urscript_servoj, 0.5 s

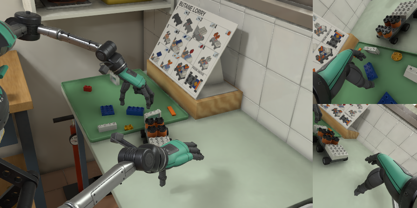R joints 65 55 -73 106 -127 28 -153, 567 -95 65, 26 29 -92, 77 52 38, 96, tips 15 -12 123, 21 106 124, 4 106 125, -13 107 122, -28 104 102. L joints 72 80 -78 114 67 -47 23, 493 300 50, 0 0 -100, -95 30 0, 84, tips 15 3 124, 24 -96 125, 6 -96 125, -10 -40 66, -22 -39 60. Torso joints 265. Base. Camera 391 -802 674, 14 86 -49, 99 -16 1
servoj([1.1390, 0.9599, -1.2775, 1.8447, -2.2198, 0.4952, -2.6702]) # right
rq_move(0) # right
set_thumb([0.015, -0.012, 0.123]) # right
set_index([0.021, 0.106, 0.124]) # right
set_middle([0.004, 0.106, 0.125]) # right
set_ring([-0.013, 0.107, 0.122]) # right
set_little([-0.028, 0.104, 0.102]) # right
servoj([1.2560, 1.3956, -1.3551, 1.9929, 1.1775, -0.8133, 0.4050]) # left
rq_move(32) # left
set_thumb([0.015, 0.003, 0.124]) # left
set_index([0.024, -0.096, 0.125]) # left
set_middle([0.006, -0.096, 0.125]) # left
set_ring([-0.010, -0.040, 0.066]) # left
set_little([-0.022, -0.039, 0.060]) # left
set_torso([0.265])
set_base([0.000, 0.000, 0.0000])

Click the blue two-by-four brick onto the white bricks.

servoj([1.2231, 1.3886, -1.3712, 1.9781, 1.1316, -0.7751, 0.4328]) # left
rq_move(31) # left
set_thumb([0.015, 0.002, 0.124]) # left
set_middle([0.006, -0.097, 0.125]) # left
set_ring([-0.010, -0.041, 0.066]) # left
set_little([-0.021, -0.039, 0.060]) # left
set_base([0.000, 0.000, 0.0001])
